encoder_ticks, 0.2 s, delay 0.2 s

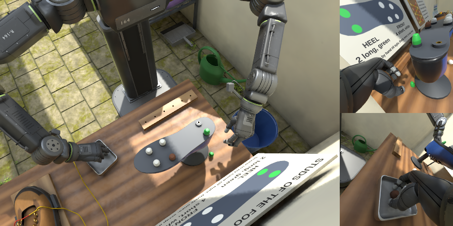R joints 82 81 -115 96 130 -45 -87, 397 -369 19, 0 0 -100, 26 97 0, 24, tips 12 21 104, 20 58 105, 6 58 105, -8 34 55, -18 33 50. L joints 79 33 -93 79 97 -33 12, 607 37 117, -14 -36 -92, -83 55 -9, 26, tips 12 -20 104, 20 -59 105, 5 -58 105, -8 -33 56, -18 -33 50. Torso joints 700. Base. Camera 762 -246 864, -39 20 -90, 52 86 -4
2976,2971,742,3145,3525,1532,1054,24,12,21,104,20,58,105,6,58,105,-8,34,55,-18,33,50,2946,2422,988,2945,3149,1669,2180,26,12,-20,104,20,-59,105,5,-58,105,-8,-33,56,-18,-33,50,700,0,0,2048

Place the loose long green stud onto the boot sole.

2976,2971,742,3146,3525,1532,1053,24,12,22,104,20,57,105,6,57,105,-8,34,56,-18,33,50,2796,2282,1134,2677,3335,1591,1803,25,13,-21,104,20,-58,105,5,-58,105,-8,-33,56,-17,-33,49,700,0,0,2048
